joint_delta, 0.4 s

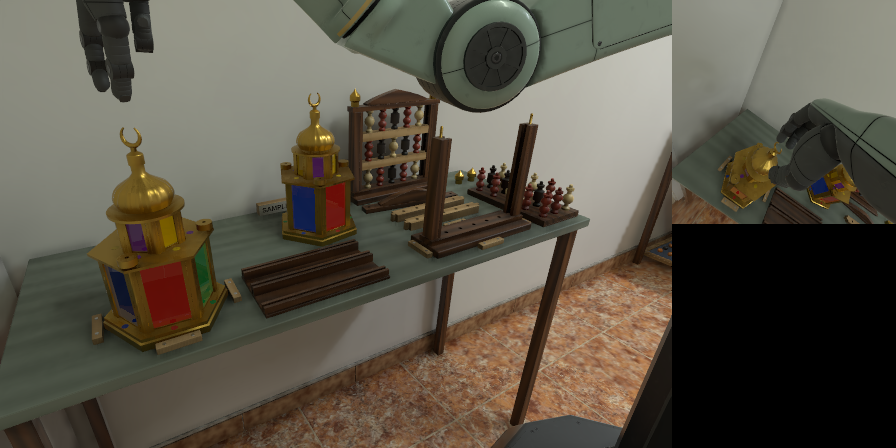R joints 4 65 66 -34 -103 48, 837 -150 372, 10 -2 -99, 39 -92 5, 42, tips 19 25 149, 31 87 150, 8 87 150, -13 48 80. Torso joints 579. Base. Camera 679 383 423, -16 -89 -43, -98 19 -1

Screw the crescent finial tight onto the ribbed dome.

R428452657473456479501t500500500i500500500m500500500r500500500 B500500500
